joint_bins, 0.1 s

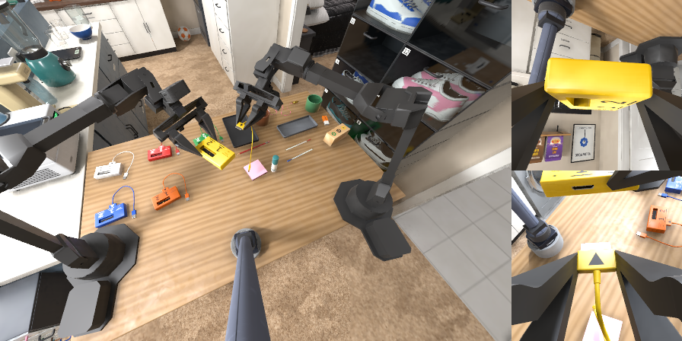R joints 42 19 68 54 94 95, 286 -51 288, -55 58 -60, 75 66 -6, 25. L joints 47 11 79 -127 -91 89, 223 55 290, -60 -54 -60, 67 -75 0, 54. Camera -93 -13 653, 51 -10 -86, -20 -98 0

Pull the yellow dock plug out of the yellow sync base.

128 128 128 128 129 127 57 128 128 129 128 128 128 172
